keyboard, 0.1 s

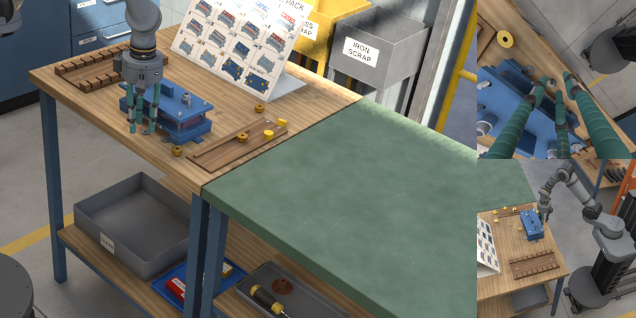R -160 920 1460, 0 100 -1, -68 -1 -73, 40. Base. Camera 1812, 6 57 82, 100 -10 0

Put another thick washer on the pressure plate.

-
